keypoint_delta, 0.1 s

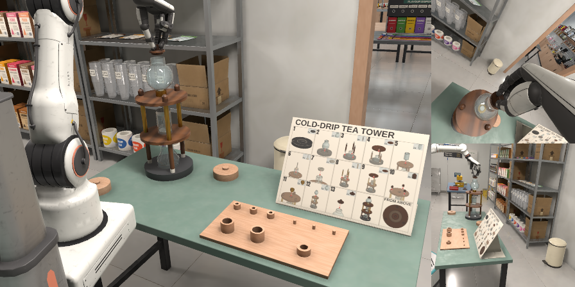R -227 220 1453, 1 100 -1, 56 0 83, 7, tips 22 53 177, 33 82 178, 9 80 178, -15 61 80, -31 59 72. Camera 731, -2 39 92, 100 5 0

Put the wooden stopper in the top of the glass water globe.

R499502501503499507495499495t498514496i499493498m499493497r500500500l501500500
